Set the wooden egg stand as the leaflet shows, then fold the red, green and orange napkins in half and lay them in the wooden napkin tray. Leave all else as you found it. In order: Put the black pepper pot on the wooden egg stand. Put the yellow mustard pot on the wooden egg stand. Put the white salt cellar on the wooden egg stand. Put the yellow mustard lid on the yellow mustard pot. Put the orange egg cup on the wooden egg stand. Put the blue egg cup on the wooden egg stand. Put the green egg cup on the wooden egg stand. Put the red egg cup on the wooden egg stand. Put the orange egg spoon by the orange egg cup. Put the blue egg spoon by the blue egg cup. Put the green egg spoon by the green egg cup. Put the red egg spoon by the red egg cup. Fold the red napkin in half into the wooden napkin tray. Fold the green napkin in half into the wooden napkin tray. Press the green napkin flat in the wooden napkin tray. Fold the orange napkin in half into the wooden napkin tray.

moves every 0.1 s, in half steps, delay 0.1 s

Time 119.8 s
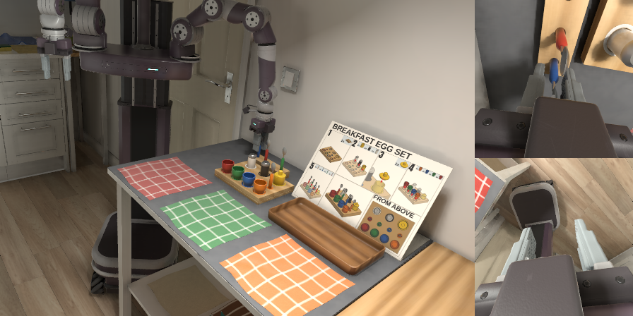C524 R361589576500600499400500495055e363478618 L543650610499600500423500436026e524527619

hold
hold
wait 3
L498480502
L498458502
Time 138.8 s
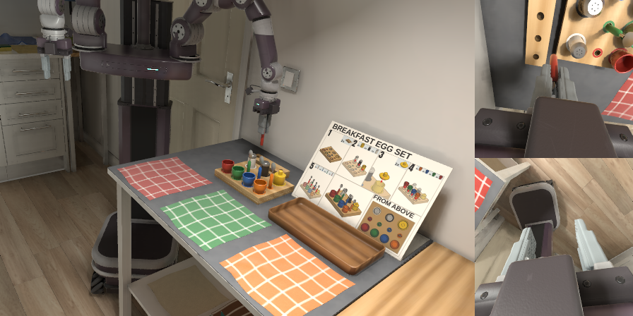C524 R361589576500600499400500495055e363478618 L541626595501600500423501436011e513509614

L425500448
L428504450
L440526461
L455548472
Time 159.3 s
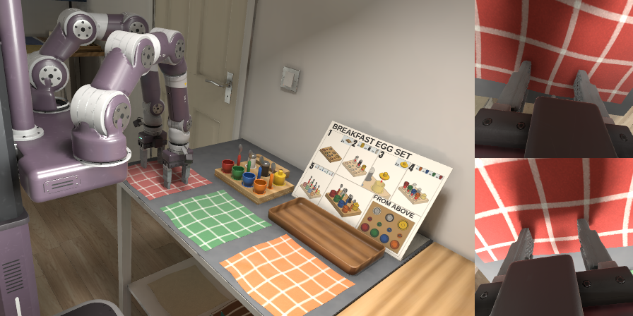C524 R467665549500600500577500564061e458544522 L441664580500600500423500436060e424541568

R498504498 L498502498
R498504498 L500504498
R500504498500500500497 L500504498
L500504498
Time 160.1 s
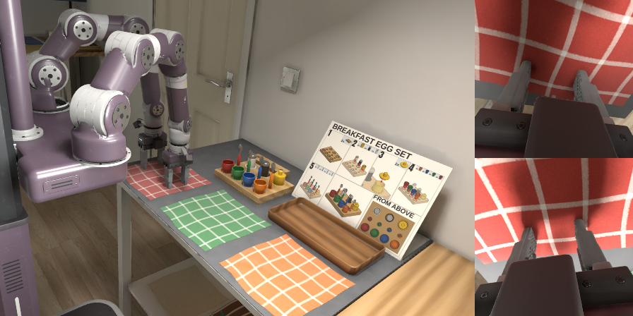C524 R467665549500600500577500564053e458545522 L441666580500600500423500436060e425542568

L500502498
hold
R498504496500500502493 L498502498500500500492
hold
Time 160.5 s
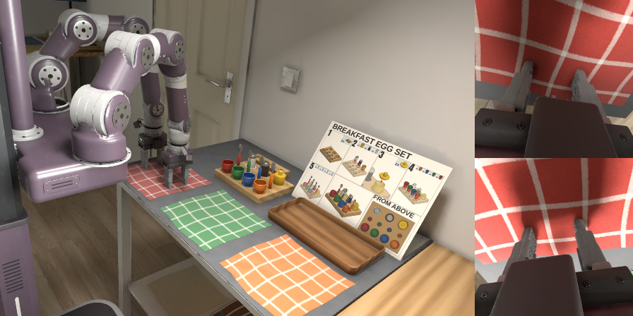C524 R467665549500600500577499564053e458545522 L441666581500600500423500436054e425542568

R498504496498500500500
hold
R498504496500500500492 L500504498500500500492
hold
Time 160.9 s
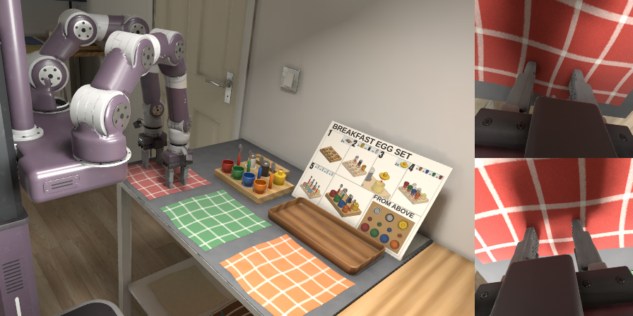C524 R467665549501600500577499564047e458545522 L441666580500600500423500436047e425542568

R498502496498500502493 L498502498500500500492
hold
R500504498500500500493 L498504498500500500493
hold
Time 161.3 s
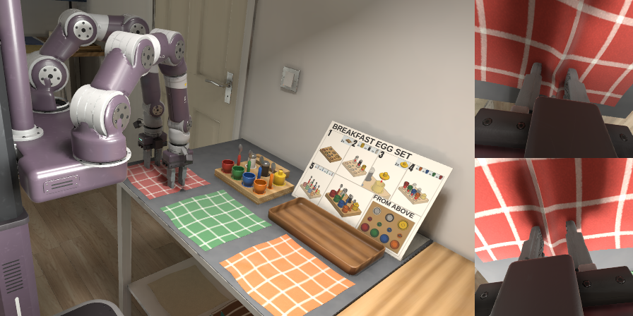C524 R467665549500600500577500564033e458545522 L441666580500600500423500436033e425542568

R498504496 L498502498
hold
R498504496498500502493 L500504498500500500493
hold
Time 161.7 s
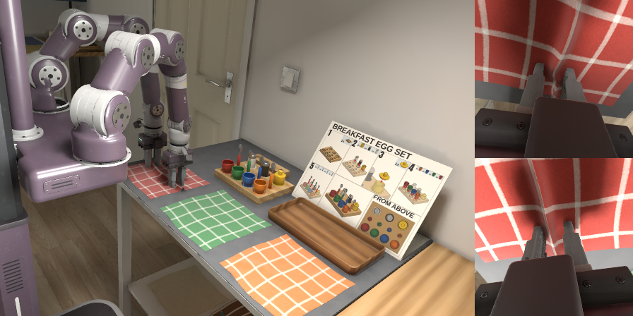C524 R467665549500600500577500564020e458545522 L441666580500600500423500436021e425542568

R498504496500500500492 L498504498500500500492
L498502498
R498504496500500500495 L498502498500500500494
hold
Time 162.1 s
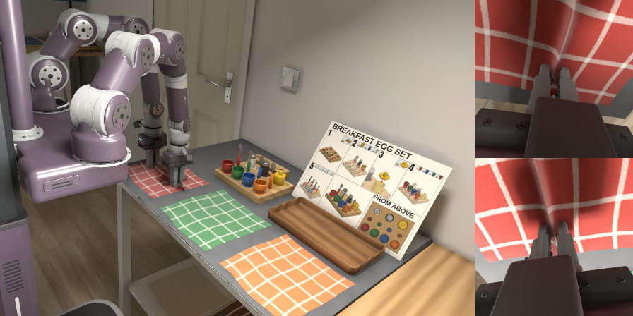C524 R467665549500600500577499564007e458545522 L441666580500600500423500436008e425542568

R498504496498500500495 L500504500
hold
hold
R500504498500500502500 L500502500
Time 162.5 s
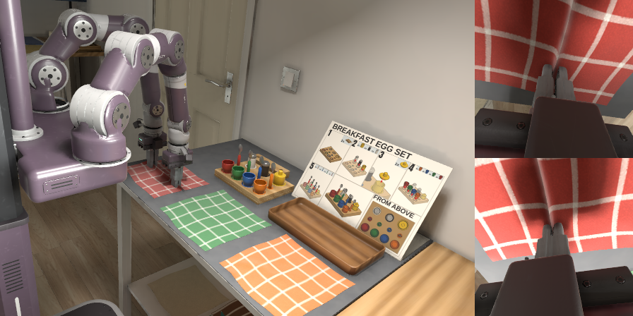C524 R467665549501600500577500564002e458545523 L441666580500600500423500436007e425542568

hold
hold
hold
L500504500
hold
L500502500
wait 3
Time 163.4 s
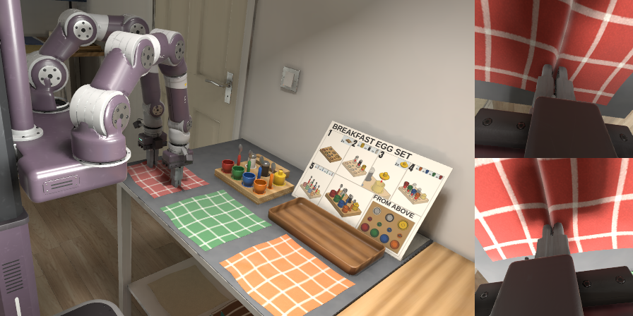C524 R467665549500600500577500564002e458545522 L441666580500600500424500436007e425542568

L500504500
hold
hold
L500502500
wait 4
L500504500
hold
hold
L500502500
hold
hold
hold
L500504500
hold
L500502500
hold
hold
hold
L500504500
hold
hold
L500502500
hold
hold
hold
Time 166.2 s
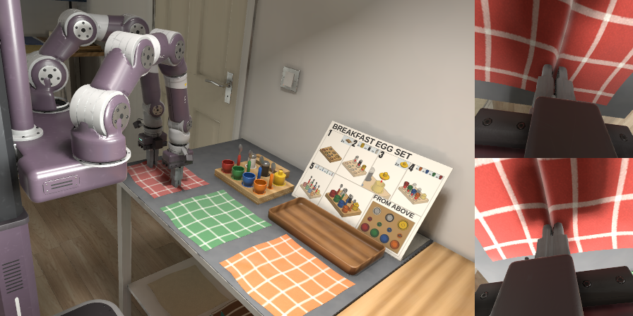C524 R467665549500600500577500564002e458545522 L441666580500600500424500436007e425542568

hold
L500504500
hold
hold
L500502500
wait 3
L500504500
hold
L500502500
hold
hold
L500500500500502500500
R500500498 L500498500
R500496498 L500496500500502500495
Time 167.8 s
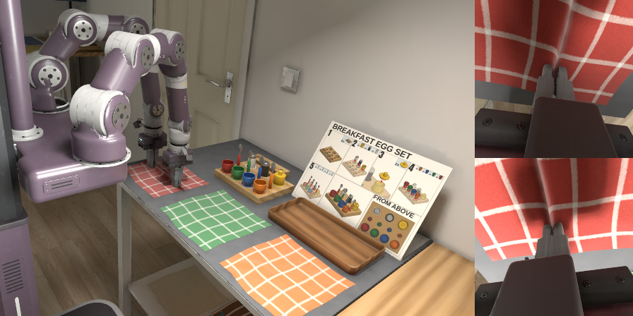C524 R467665549500600500577500564002e458545522 L441666580500600500423500436007e425542568

R500492498 L500490498
R498484498500500498500 L498482498
R498476496 L498476498
R498466498 L498468498
